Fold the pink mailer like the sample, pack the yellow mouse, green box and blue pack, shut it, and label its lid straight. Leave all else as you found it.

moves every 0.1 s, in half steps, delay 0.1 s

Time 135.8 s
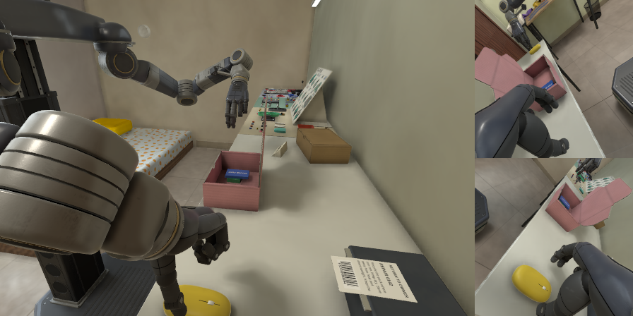C523 R482565308517599498523498597074t514502624i524591626m506591625r490540566l479539559e396516296 L493551461500600498513502599054t515488625i524418626m507419626r490460566l479461559e440534520

hold
hold
R499498502
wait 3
R497526505t501501500
R498550507
R497552505
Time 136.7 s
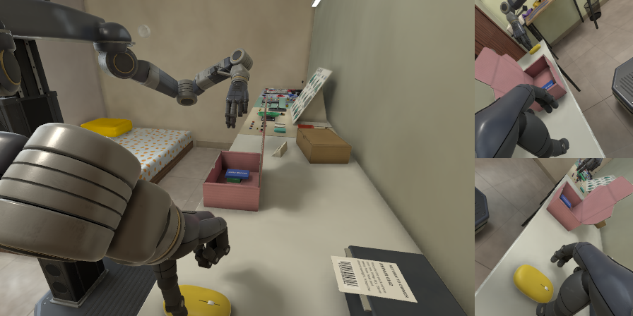C523 R482571309517599498523498597073t515503624i524591626m506591625r490540566l479539559e396519297 L493551461500600498513502599054t515488625i524418626m507419626r490460566l479461559e440534520

R499540502t500504500i500496500m500496500
R496534501t500505500m500495500e501510504
R496530501t500505500i500496500m500495500
R498518501t500505500i500496500m500495500
Rt500505500i500495500m500495500
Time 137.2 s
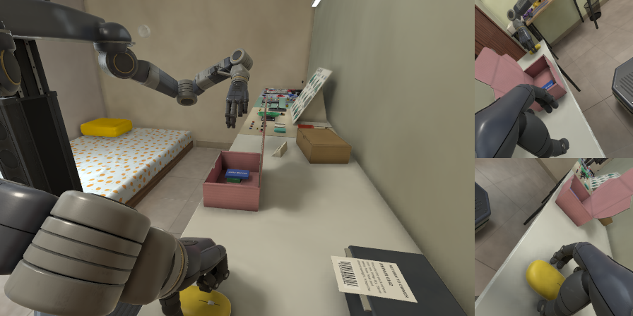C523 R481579309517599498523498597064t515507624i524587626m506586625r490540566l479539559e396523298 L493551461500600498513502599054t515488625i524418626m507419626r490460566l479461559e440534520

Rt500505500m500495500
Rt500505500i500495500m500495500
Rt500504500i500495500m500495500
Rt500504500m500495500
Rt500504500i500495500m501495500
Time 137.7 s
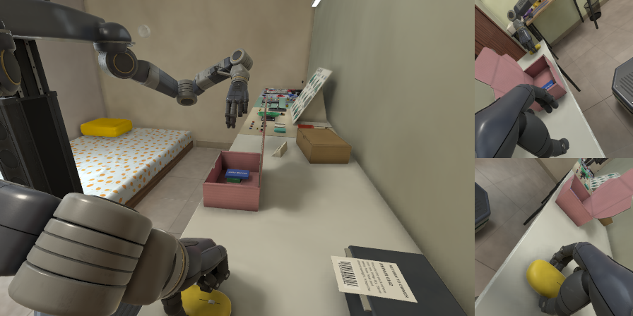C523 R482579309517599498523498597052t515513624i524582625m506578625r490540566l479539559e396523298 L493551461500600498513502599054t515488625i524418626m507419626r490460566l479461559e440534520

R498498499t500499500i500495500m501500500
R498488499i500495500
R498470499i500495500m500501500
R498442501i500495500
R499426502i500495500
